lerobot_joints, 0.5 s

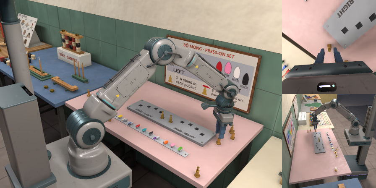R joints 7 46 -16 83 14 53 5, 625 -181 880, 0 0 -100, 54 84 0, 30. Torso joints 500. Base. Camera -279 -731 1581, 56 69 -45, 78 -63 1
{"j1.pos": 7.5, "j2.pos": 46.3, "j3.pos": -16.1, "j4.pos": 83.2, "j5.pos": 14.4, "j6.pos": 52.7, "j7.pos": 4.9, "grip.pos": 27, "t1.pos": 499.9, "forward.pos": 0.0, "left.pos": 0.0, "turn_left.pos": 0.0}

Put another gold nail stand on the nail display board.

{"j1.pos": 8.1, "j2.pos": 48.9, "j3.pos": -14.9, "j4.pos": 83.4, "j5.pos": 14.6, "j6.pos": 49.7, "j7.pos": 3.0, "grip.pos": 27, "t1.pos": 499.9, "forward.pos": 0.1, "left.pos": 0.0, "turn_left.pos": 0.0}
